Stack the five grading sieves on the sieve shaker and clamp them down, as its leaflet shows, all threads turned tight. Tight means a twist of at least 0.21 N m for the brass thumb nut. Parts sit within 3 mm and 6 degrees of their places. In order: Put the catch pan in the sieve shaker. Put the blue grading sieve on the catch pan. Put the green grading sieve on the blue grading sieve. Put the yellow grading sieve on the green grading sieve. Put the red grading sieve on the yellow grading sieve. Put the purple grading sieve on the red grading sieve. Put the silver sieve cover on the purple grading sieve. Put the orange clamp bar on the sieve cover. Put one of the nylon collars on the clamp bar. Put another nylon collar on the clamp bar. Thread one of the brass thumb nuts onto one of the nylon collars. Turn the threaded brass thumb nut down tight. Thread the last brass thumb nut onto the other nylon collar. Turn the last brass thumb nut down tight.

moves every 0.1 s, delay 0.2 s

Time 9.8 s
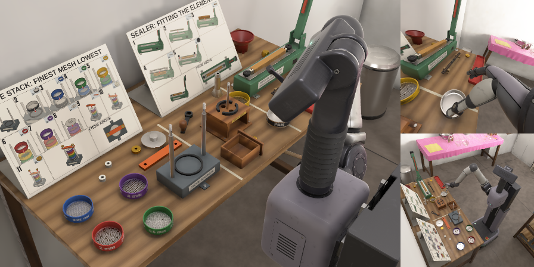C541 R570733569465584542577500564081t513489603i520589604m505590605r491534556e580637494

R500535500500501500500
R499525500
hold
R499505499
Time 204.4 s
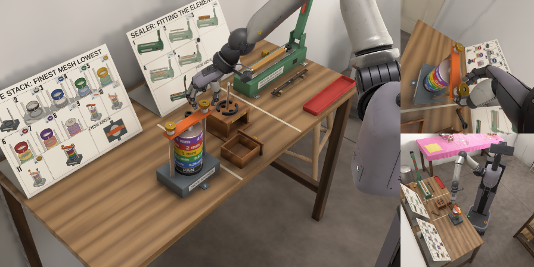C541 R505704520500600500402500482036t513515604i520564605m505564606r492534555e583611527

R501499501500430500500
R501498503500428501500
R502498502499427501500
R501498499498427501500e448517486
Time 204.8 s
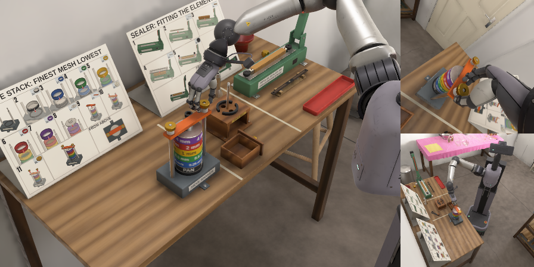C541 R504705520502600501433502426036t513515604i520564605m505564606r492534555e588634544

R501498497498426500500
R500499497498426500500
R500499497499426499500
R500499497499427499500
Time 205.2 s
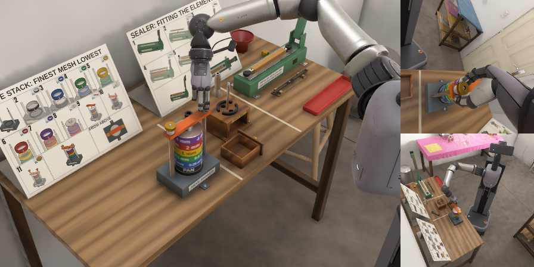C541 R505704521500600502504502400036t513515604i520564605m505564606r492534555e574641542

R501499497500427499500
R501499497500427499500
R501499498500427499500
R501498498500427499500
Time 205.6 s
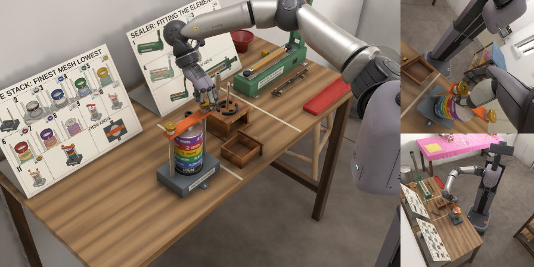C541 R505704521499600500573501431036t513515604i520564605m505564606r492534555e558643532

R501498499500427499500e490483481
R500498499501427500500
R501498499501426500500
R501498499501426500500
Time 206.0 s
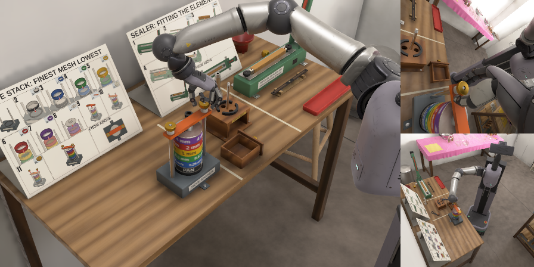C541 R505704520499600500600501502036t513515604i520564605m505564606r492534555e551641524

R501499499501427499500
R501499499501427499500
R501499499501427499500
R500498498500427499500
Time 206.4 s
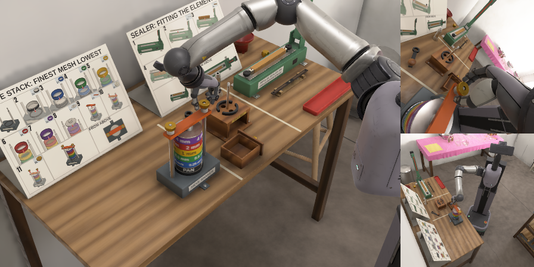C541 R505704521499600500570500572036t513515604i520564605m505564606r492534555e554634523

R501498498500427500500
R501499498500427500500
R501499497500427500500
R501499497501427500500
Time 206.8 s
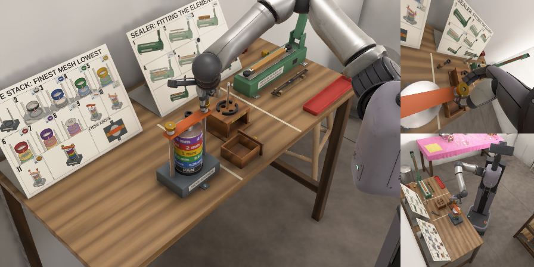C541 R504704521500600500499500600036t513515604i520564605m505564606r492534555e563630530

R501499497501427500500t500501500i500499500m500499500
R501499497501432501500t500505500i500495500m500494500
R500499498501441501500
R500499498501456501500t500505500i500494500m500494500
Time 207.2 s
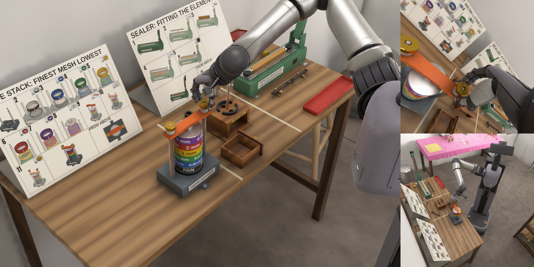C541 R505704521501600499430501571035t513515605i520563605m505563606r492534555e580633541

Rt500504500i500496500
Rt500502499i500498499m500498499
Rt500508498i499497499m500496498r500500498
R500499499500498500500t501513496i499495498m500494497
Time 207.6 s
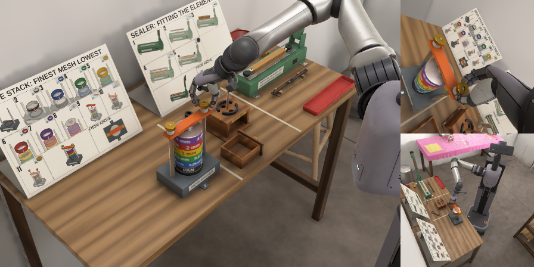C541 R505704521500600500406500535025t513520605i520558606m505558606r492534555e592642547

R500499499t500511498m500495498r500500497
Rt500509498i499496499
Rr500500498
Rr500500498
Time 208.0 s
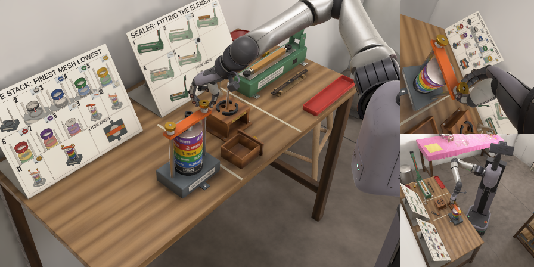C541 R505704521500600500405500530023t513521604i520557605m505557605r492534552e593643548

R500499499500508500500r500500498
R500499499500521500500t500510498r500500498
R500499499500538500500m500495499r500500498e472476486
R500499499500554500500i500495499r500501498
R500499499500564500500m500494498
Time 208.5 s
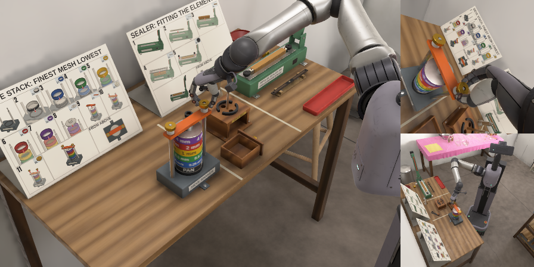C541 R505704521500600500407500537023t513521604i520557605m505557605r492534550e591641547

R500499499501570501500t500511497r500501499
R500499498501572501500t500512497i499494499m500494498r500501499
R500499498501573501500t501514497m500494498
R500499498501573500500r500501499
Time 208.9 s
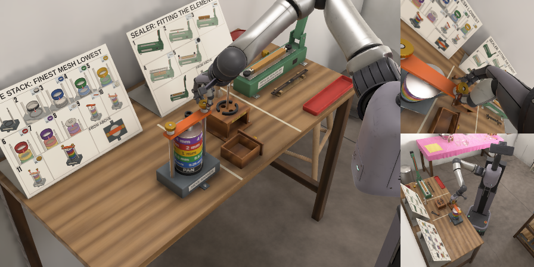C541 R505704521501600499453501588023t513521604i520556605m505557605r492535548e577631539

R500499498501573500500
R501499498501573500500
R501499498500573500500t502513497i499496499
R501499498500573500500t502511497
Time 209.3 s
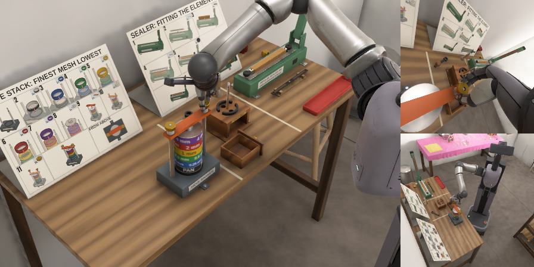C541 R505704521500600500528500596023t512521604i520556605m505557605r492536547e562629528

R501500498500572500500m500495498
R501500498500572500500t502510497i499496499
R500499498500572500500
R500499498500573500500t502512497i499495499m500494498
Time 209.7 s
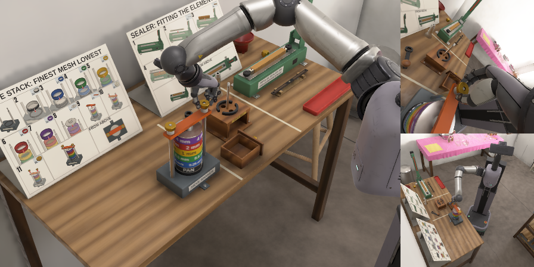C541 R505704521500600500587500548023t512521604i520556605m505557605r492536547e553634522

R500499498500573500500t502513497m500493498
R501499498500573500500i499494498
R500499498500573500500
R501500499500573500500e532507534
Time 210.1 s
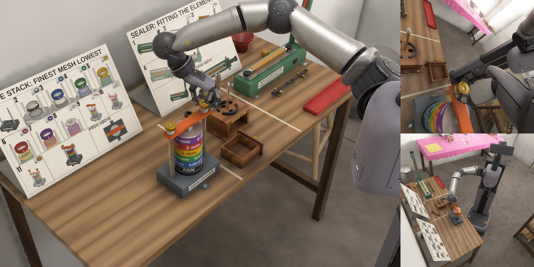C541 R505704521499600500596501474023t513522604i520557605m505557605r492536547e551640523

R500499499499573500500
R500499499499573500500
R500499499499573500500
R500499499499574500500
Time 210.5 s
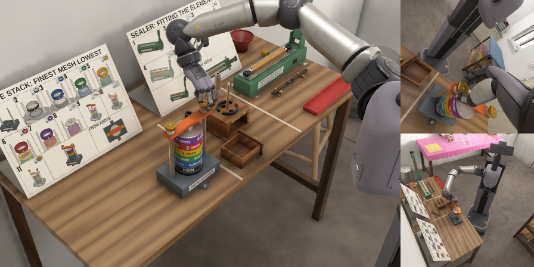C541 R505704521499600501551501414023t514521604i521557605m505557605r492536547e559642532

R500499499499574500500
R500499498499574501500
R500500498499573501500
R500500497499571502500e544483506
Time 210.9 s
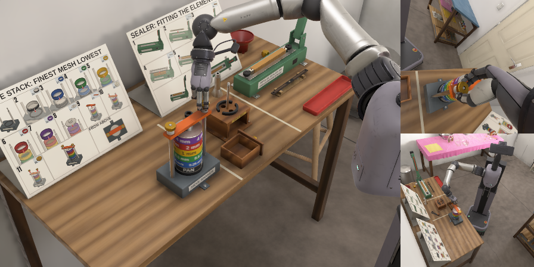C541 R505704521501600502475502403023t514522604i521557605m505557605r492536547e576641542

R499500497499568502500
R500499496498562502500t500507498i499496499m500496498e501427465
R500499497498554501500t500502500i500500501m500499500e478410440
R500499499498545501500t501500500i500503501m500502501
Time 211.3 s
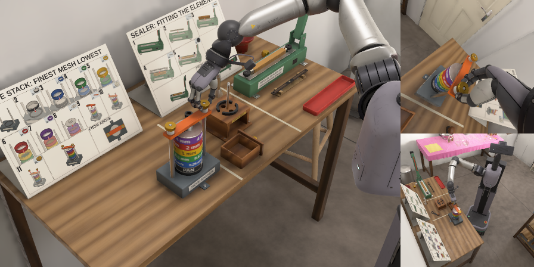C541 R505705521501600502416502446023t513521604i520556605m505556605r492536547e590637545

R500499501500532501500t503499500i501504500m500503500
Rt502499500i500505500m500504500
Rt501497500i500504500m500504500
R501499502
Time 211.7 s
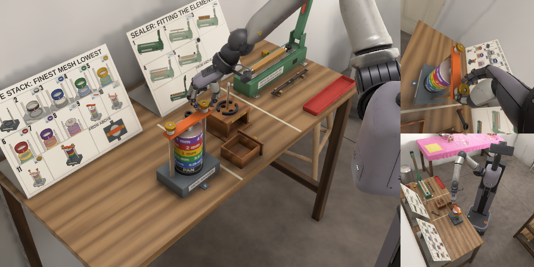C541 R505705520500600499401500489028t513518604i521559605m505559605r492536547e583612528

Rt500498500m500503500r500499501
Rt499499500i500501500r500499504
R500499498500498500500t499499500r500499504
R500499498500487500500r500499505
